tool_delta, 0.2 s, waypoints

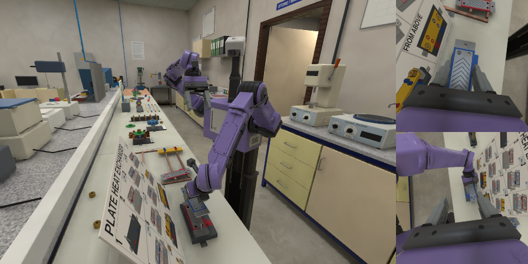R 7 135 691, 19 81 -56, -95 0 -33, 67. L -10 466 585, -26 78 57, 91 0 41, 51. Base. Camera 1505, 1 33 94, 100 -2 0

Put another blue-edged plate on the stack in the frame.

R500500500500500500500 L475495501495499507490 B500500500
